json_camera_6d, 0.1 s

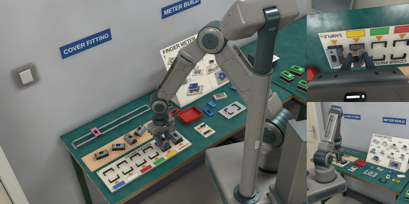R 40 172 1590, 8 77 63, -81 41 -41, 34. Base. Camera 1174, -8 -77 -63
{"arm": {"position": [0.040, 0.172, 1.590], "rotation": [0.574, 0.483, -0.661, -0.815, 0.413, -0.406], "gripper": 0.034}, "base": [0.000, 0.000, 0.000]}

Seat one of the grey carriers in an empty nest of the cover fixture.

{"arm": {"position": [0.041, 0.175, 1.593], "rotation": [0.573, 0.484, -0.661, -0.816, 0.413, -0.405], "gripper": 0.024}, "base": [0.000, 0.000, 0.000]}
